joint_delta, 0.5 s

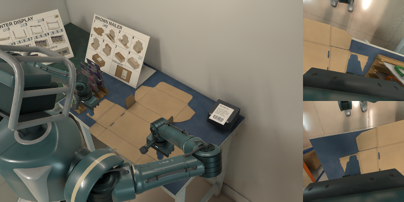R joints 86 38 -115 108 78 -64 73, 406 -149 61, 1 3 -100, 1 100 3, 0. L joints 86 60 -114 109 77 -63 54, 406 281 61, 3 -2 -100, -2 100 -2, 0. Torso joints 448. Base. Camera -162 -605 1158, 53 45 -72, 62 -79 -4

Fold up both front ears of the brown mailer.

R486512487529474500524501 L485518489522479502510500 B500500500
